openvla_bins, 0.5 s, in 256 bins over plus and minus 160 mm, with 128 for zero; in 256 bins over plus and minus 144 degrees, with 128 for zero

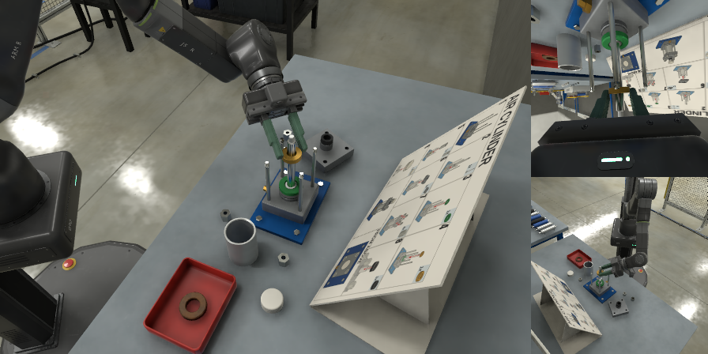R 46 -52 701, 32 92 -21, 94 -28 19, 36. Base. Camera 660, -4 -65 -76

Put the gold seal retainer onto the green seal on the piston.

130 163 168 128 128 128 61 128 128 128
